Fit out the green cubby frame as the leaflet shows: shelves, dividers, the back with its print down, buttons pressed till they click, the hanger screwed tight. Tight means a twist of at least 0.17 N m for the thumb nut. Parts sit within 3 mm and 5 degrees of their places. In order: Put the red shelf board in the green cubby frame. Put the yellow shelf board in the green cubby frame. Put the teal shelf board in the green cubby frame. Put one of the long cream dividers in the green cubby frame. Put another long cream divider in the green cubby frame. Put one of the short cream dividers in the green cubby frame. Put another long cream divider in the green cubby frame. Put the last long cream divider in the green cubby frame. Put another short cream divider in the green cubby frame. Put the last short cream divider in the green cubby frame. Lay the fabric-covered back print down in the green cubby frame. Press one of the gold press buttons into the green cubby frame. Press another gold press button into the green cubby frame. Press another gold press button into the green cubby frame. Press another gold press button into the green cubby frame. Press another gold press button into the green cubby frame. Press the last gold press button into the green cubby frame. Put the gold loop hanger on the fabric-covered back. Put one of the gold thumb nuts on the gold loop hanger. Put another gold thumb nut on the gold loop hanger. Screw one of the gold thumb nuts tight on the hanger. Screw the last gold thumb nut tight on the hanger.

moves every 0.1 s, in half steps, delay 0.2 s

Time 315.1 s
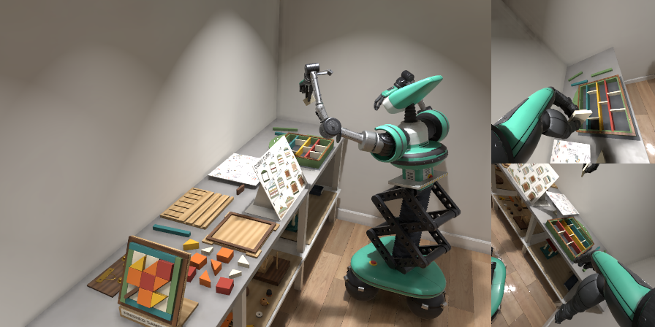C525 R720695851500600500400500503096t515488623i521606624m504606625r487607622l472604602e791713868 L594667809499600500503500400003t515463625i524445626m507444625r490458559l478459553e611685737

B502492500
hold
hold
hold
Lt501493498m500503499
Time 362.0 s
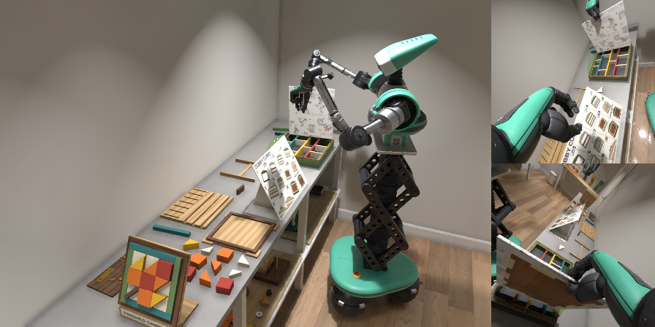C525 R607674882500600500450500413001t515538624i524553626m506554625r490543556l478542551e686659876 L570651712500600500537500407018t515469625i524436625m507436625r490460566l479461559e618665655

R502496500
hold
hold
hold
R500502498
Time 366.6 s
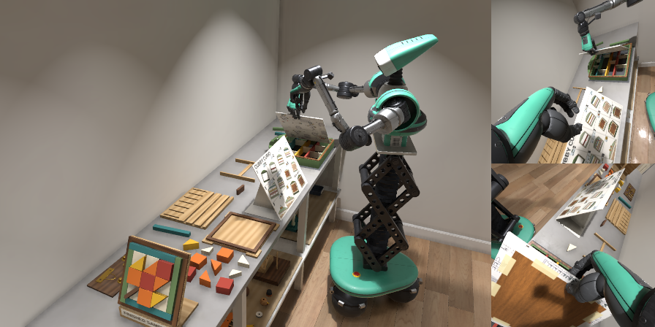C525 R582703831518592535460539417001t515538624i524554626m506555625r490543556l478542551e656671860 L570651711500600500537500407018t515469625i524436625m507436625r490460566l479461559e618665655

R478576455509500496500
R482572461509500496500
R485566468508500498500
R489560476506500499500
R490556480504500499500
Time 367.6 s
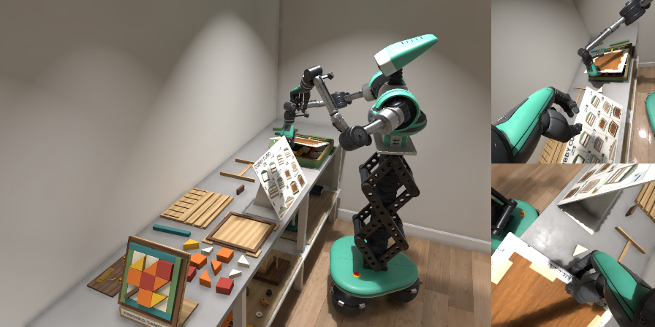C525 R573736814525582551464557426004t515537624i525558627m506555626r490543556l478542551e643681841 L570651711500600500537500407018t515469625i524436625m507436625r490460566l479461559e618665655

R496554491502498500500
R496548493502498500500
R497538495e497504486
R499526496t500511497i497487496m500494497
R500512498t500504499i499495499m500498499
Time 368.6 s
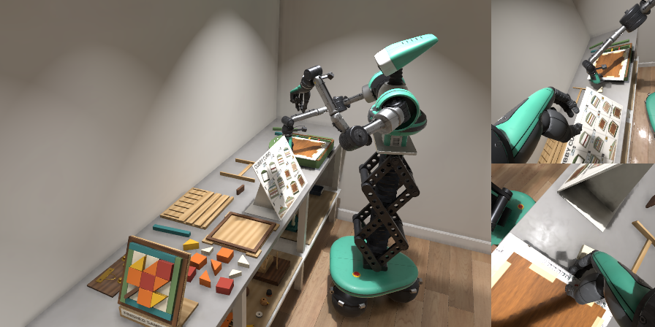C525 R572754811527579555465561429011t515535624i526563628m506559627r490543556l478542551e640685832 L570651712500600500537500407018t515469625i524436625m507436625r490460566l479461559e618665655

Rt500488500i499509498m499511499
Rm500512498r500500505l500499504
Rt500495500i499503499m501506499r500499504l501497505
Ri499499500m501500500r500499507l501499506
Rt500501500
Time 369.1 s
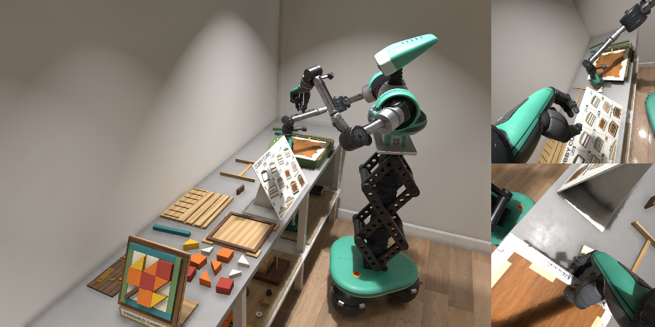C525 R572754811527579554465561429031t515524624i524571626m506570625r490542558l478541552e640685833 L570651712500600500537500407018t515469625i524436625m507436625r490460566l479461559e618665655

Ri500498500r500499503l500501503
Rr500500502l500500502
Rr500500501
hold
hold
R487498486
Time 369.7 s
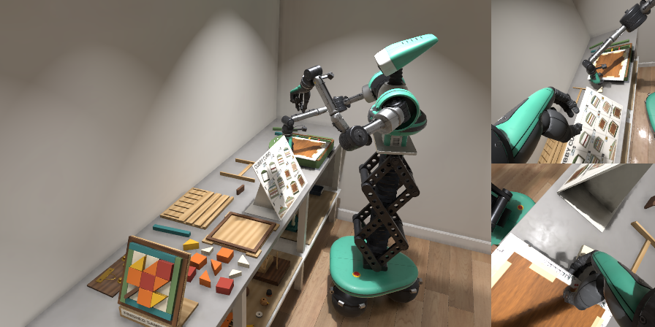C525 R572754811527580554465561428030t515524624i524569626m507570625r490540566l478539560e640685833 L570651712500600500537500407018t515469625i524436625m507436625r490460566l479461559e618665655

R472494475
R469484480
R478476501
R497482525
R514492540
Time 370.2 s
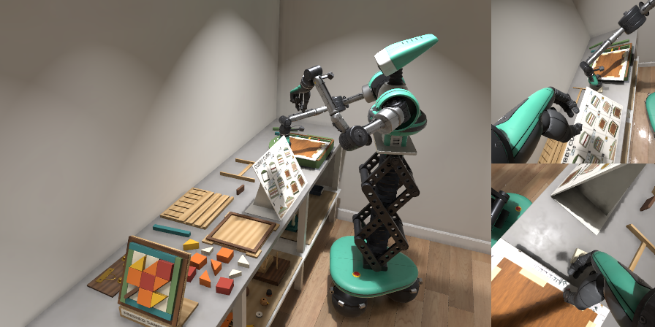C525 R567752807527579554465561429030t515524624i524569626m507570625r490540566l478539560e637683827 L569651711500600500537500407018t515469625i524436625m507436625r490460566l479461559e618665655

R525500550
R524500546
R517500531
Rm500499500
hold
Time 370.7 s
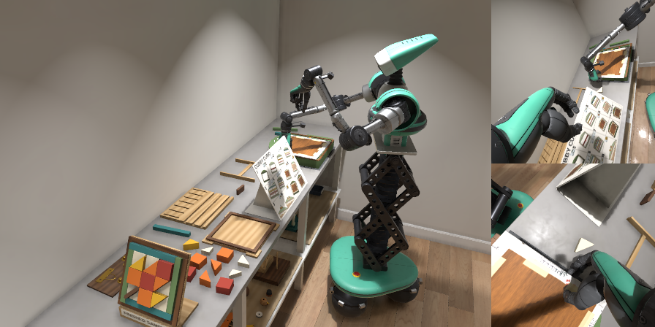C525 R571750817527580554465560428031t515524624i524570626m507570625r490540566l478539560e640683835 L570651712500600500537500407018t515469625i524436625m507436625r490460566l479461559e618665655

hold
hold
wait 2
R498500502
hold
hold
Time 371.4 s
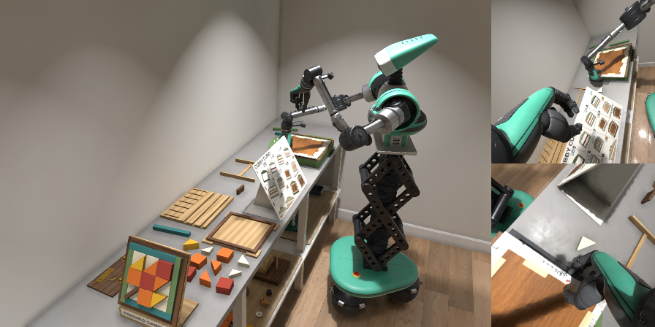C525 R571750818527580554465561428030t515524624i524570626m507569625r490540566l478539560e641684836 L570651712500600500537500407018t515469625i524436625m507436625r490460566l479461559e618665655

hold
R502500502
R504500507
R506502511
R507502513
R506500511
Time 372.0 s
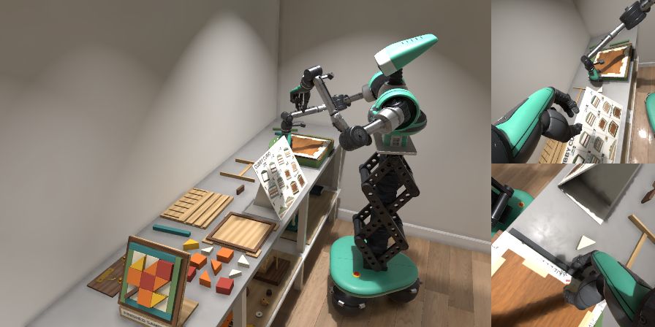C525 R571750819527580554465561428030t515524624i524570626m507569625r490540566l478539560e641684836 L570651711500600500537500407018t515469625i524436625m507436625r490460566l479461559e618665655

R506500511
R506502511
R506502511i500499499
R504502509
hold
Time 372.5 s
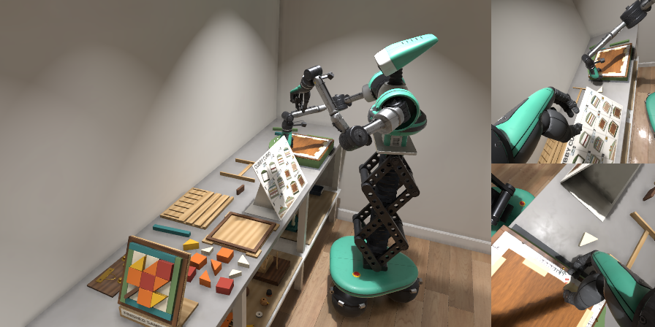C525 R572751822527580554465561428030t515524624i524569626m507569625r490540566l478539560e643684839 L570651711500600500537500407018t515469625i524436625m507436625r490460566l479461559e618665655

Rm500501500
Ri500500501
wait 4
Lt500506501i499493502m499504497
Lt500519502i498479503m498516484
Lt500533501i496468501m499520466
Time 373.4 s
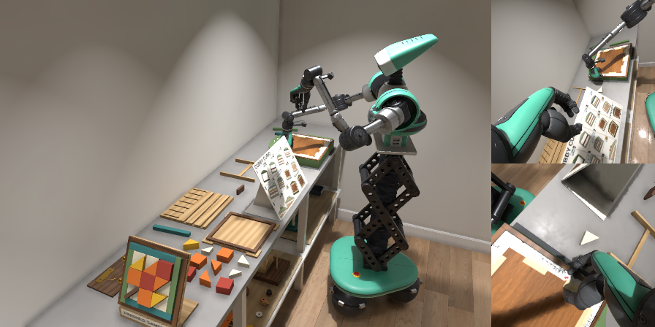C525 R573751823527579554465561429030t515524624i524569626m507570625r490540566l478539560e643684839 L570651711500600500537500407018t515469625i524436625m507436625r490460566l479461559e618665655

Lt501535497i494468496m501512460
Lt501524496i494480496m501504471
Li495492497
Lm500501494
Lm500500496
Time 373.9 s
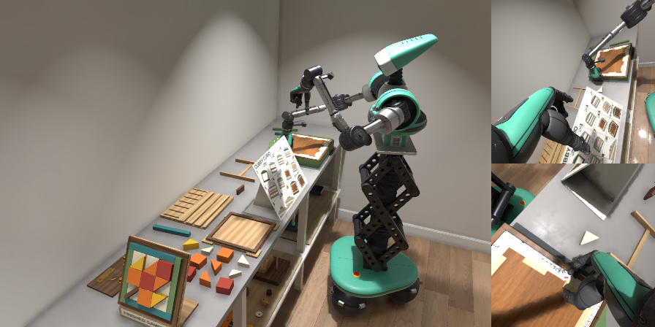C525 R573751823527580554465561428030t515524624i524569626m507570625r490540566l478539560e643684839 L570651711500600500537500407066t515508624i518398625m506456581r490460566l479461559e618665655

Li500499500
hold
hold
R502488500 Lt499492502i500503501
R502472502 Lt500486501i500508501
R500448502 Lt500485501i500512501
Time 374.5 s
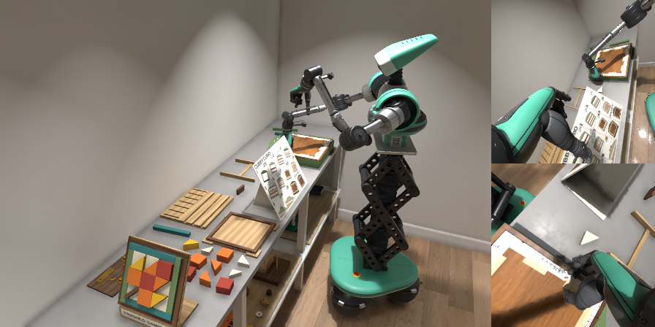C525 R573751823527580554465561428030t515524624i524569626m507570625r490540566l478539560e643684839 L570651712500600500537500407071t516512623i515395624m506457574r490460566l479461559e618665655

R500432502 Lt500489500i500510500
R498420502497506505500 Lt500489500i500506499
R500416508493514508500e509472535 Lt500488500i500507499
R500416512490524512500 Lt500488500i500510500
R501418514489530515500 Lt500490500i500511500
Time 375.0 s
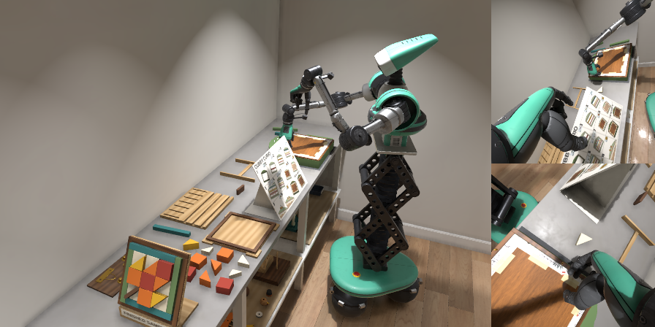C525 R573738823526580554464560428030t515524624i524569626m507570625r490540566l478539560e644680843 L570651711500600500537500407045t515493625i515410626m506457574r490460566l479461559e618665655

R503420516487532517500 Lt500491500i500512500
R501420516487532517500 Lt500492500i500512500
R501422516487532517500 Lt500501500i500503500
R501422516489532517500 Lt500495499i500507499m500499498r500500498l500500499
R503422516489532517500 Lt500497500i500505500m500499500r500501500l500500501
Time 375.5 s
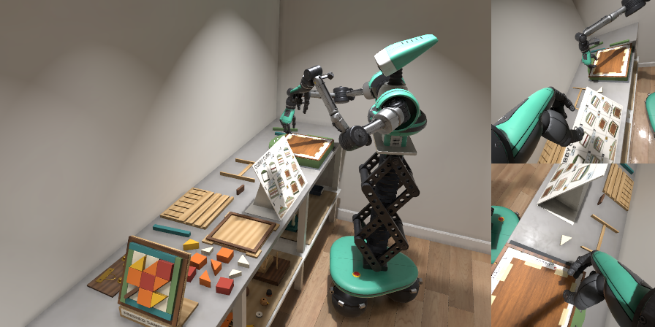C525 R573717826526589539439546435030t515524624i524569626m507570625r490540566l478539560e650675854 L570651712500600500537500407020t515477625i515427626m506457574r490460566l479461559e618665655

R501420516487532517500 Lt500497499i500504499r500501500l500500501
R501420516487532517500 Lt500494499i500507499m500500499r500500498l500500498
R501422516487530517500 Lt499500500i500501500m500500501r500499500l501500500
R503422516487530517500e521478522 Lt500497500i500504500m500500499r500499500l500500499
R503422516487532517500 Lt500502501i500498501m500500501r500500502l500500501
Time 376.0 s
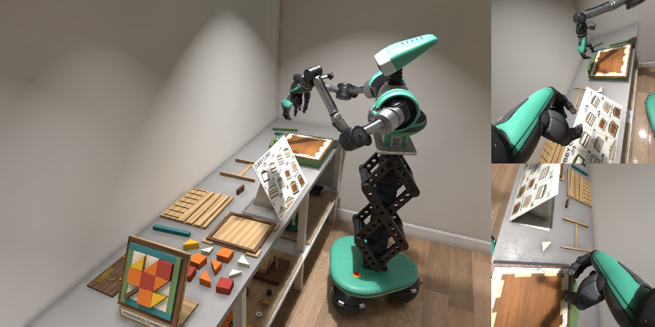C525 R573698829520596522417528451030t515524624i524569626m507570625r490540566l478539560e656672860 L570651712500600500537500407013t515473624i516434625m506456573r490460565l479461559e618665655

R503422514489532517500 Lm500500501
R503424514489530517500
R503426514489530517500 Li499499500
R503432514489528517500
R502448510492520512500
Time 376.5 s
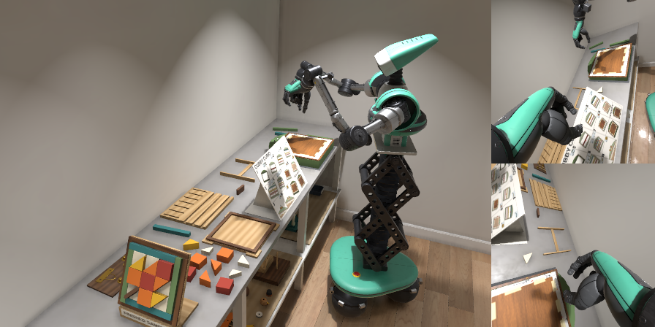C525 R573678832509599507404510474030t515524624i524569626m507570625r490540566l478539560e660667865 L570651712500600500537500407013t515473625i516434626m506457574r490460566l479461559e618665655

R501466506495512507500
R500484502496506503500
hold
R500500500500500500500
R500500500
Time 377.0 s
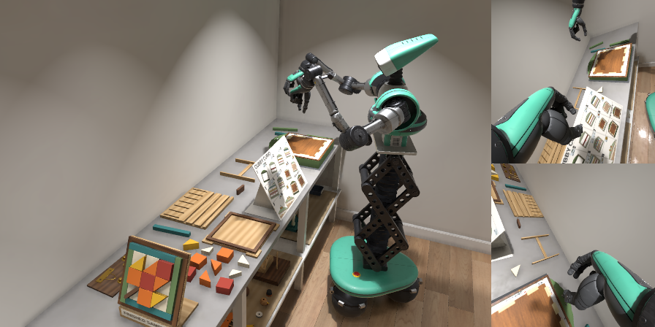C525 R573666834500600500401500489030t515524624i524569626m507570625r490540566l478539560e662664867 L570651712500600500537500407013t515473625i515433626m506457574r490460566l479461559e618665655

hold
Rt500499500i500502500m500499500
Rt500492502i499511502m499492496
Rt500479502i496524502m498481479
Rt500470499i496530498m499476460
Rt500473497i494523496m501485459
Ri495512496m501495477
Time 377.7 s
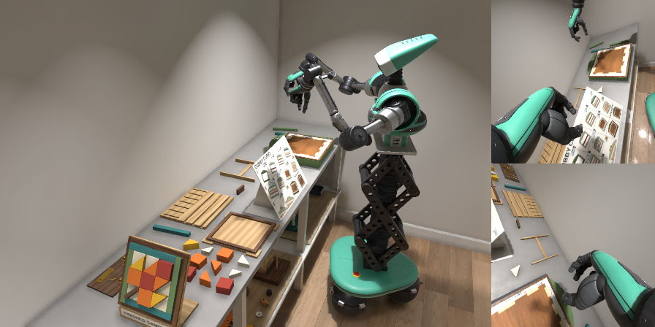C525 R573666834500600500401500489041t515515626i522582628m505559617r490540566l478539560e662664867 L570651712500600500537500407013t515473625i515433626m506457574r490460566l479461559e618665655

Rm501498492
Rm500500495
hold
hold
B500502500
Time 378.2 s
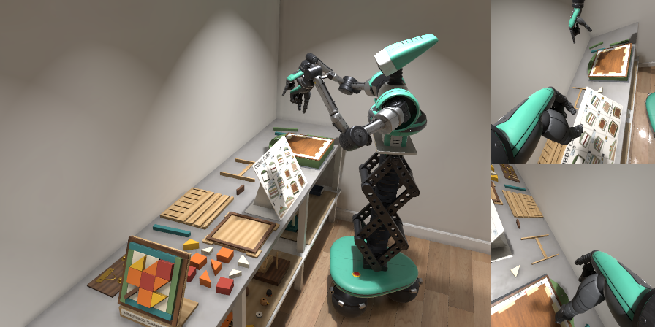C525 R573666834500600500401500489070t515488623i516604624m506543577r490540566l478539560e662664867 L570651712500600500537500407013t515473625i515433626m506457574r490460566l479461559e618665655

B501505500
B503510500
B504514500
B505518500
B506522500
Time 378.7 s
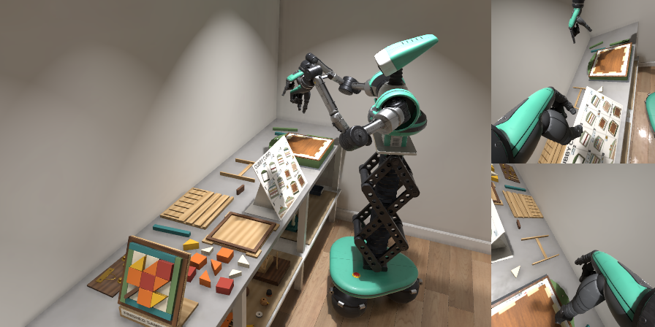C525 R573666833500600500401500489071t515488623i516605624m506544574r490540566l478539560e661664865 L569651710500600500537499407013t515473625i515433626m506457574r490460566l479461559e617665653

B508527500
B508531500
B509534500
B510538500
B512542500
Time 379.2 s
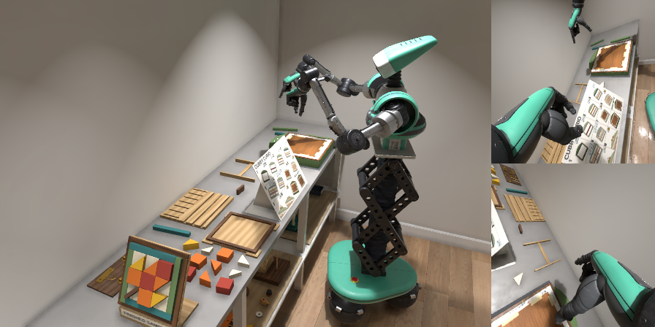C525 R567667822500600500401500489071t515488623i516605624m506544574r490540566l478539560e655664854 L563651699500600500537499407013t515473625i515433626m506457574r490460566l479461559e612665642

B513545500
B514548500
B514552500
B515556500
B516558500
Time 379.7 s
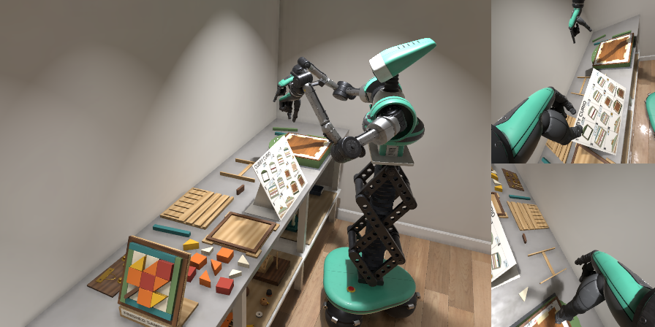C525 R557666802500600500401500489071t515488623i516605624m506544574r490540566l478539560e645664834 L553651679500600500537500407013t515473625i515433626m506457574r490460566l479461559e602665622

B517561500
B517564500
B518566499
B519568499
B520570500
